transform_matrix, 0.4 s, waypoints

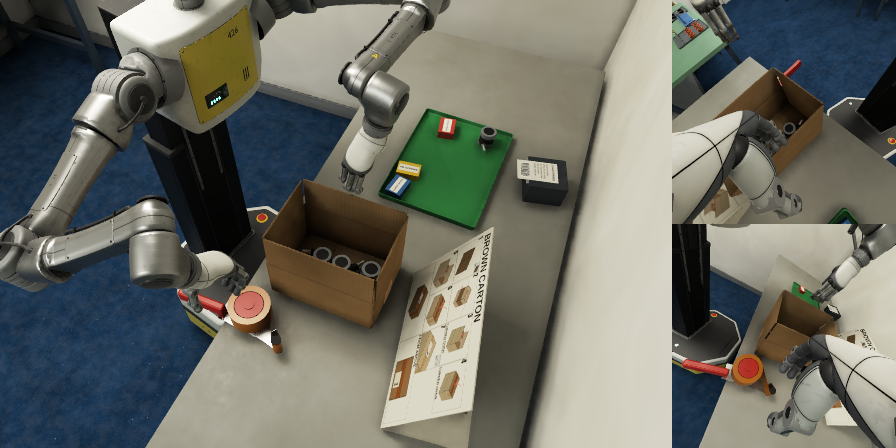R 462 -422 1083, -2 -17 -98, 11 98 -17, 60, tips 12 13 134, 25 89 135, 6 89 136, -11 89 131. L 504 36 1074, -12 42 -90, 5 91 42, 74, tips 11 -6 133, 25 -96 135, 6 -96 135, -11 -97 132. Base. Camera 964 -682 1992, -36 48 -80, 81 59 -1
right matrix: -0.994 0.108 -0.021 0.462 0.110 0.979 -0.171 -0.422 0.002 -0.173 -0.985 1.083; gripper: 0.060; thumb: 0.012 0.013 0.134; index: 0.025 0.089 0.135; middle: 0.006 0.089 0.136; ring: -0.011 0.089 0.131
left matrix: -0.992 0.050 -0.117 0.504 -0.004 0.907 0.422 0.036 0.127 0.419 -0.899 1.074; gripper: 0.074; thumb: 0.011 -0.006 0.133; index: 0.025 -0.096 0.135; middle: 0.006 -0.096 0.135; ring: -0.011 -0.097 0.132
base: 0.000 0.000 0.000

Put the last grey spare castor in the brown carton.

right matrix: -0.994 0.108 -0.020 0.462 0.110 0.979 -0.172 -0.423 0.001 -0.174 -0.985 1.083; thumb: 0.013 0.013 0.134; middle: 0.006 0.090 0.136; ring: -0.011 0.089 0.132
left matrix: -0.938 -0.296 -0.181 0.535 -0.346 0.838 0.422 0.183 0.027 0.459 -0.888 1.078; gripper: 0.075; thumb: 0.012 -0.005 0.133; index: 0.025 -0.097 0.135; middle: 0.006 -0.096 0.136
